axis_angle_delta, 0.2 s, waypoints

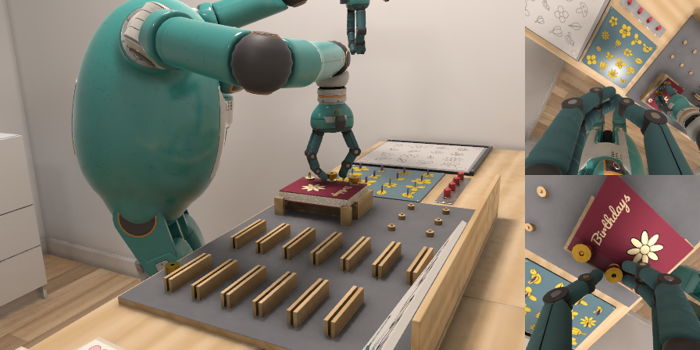R 370 -233 88, 0 -1 -100, -99 -12 0, 26, tips 0 -22 146, 12 21 146, -12 21 147. L 468 -18 336, 0 0 -100, -1 -100 0, 0, tips 0 5 144, 12 -4 147, -12 -4 147. Base. Camera 208 -1293 375, 1 97 -26, 100 -2 -5

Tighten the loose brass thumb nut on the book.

right position: -0.1 0.0 0.0; rotation: 0.01 0.02 1.00 29.5; gripper: 2.6; thumb: 0.0 0.1 0.0; index: 0.0 -0.1 0.0; middle: 0.0 0.0 0.0
left position: 0.0 0.0 0.0; thumb: 0.0 -0.1 -0.1; index: 0.0 0.3 -0.1; middle: 0.0 0.3 -0.1
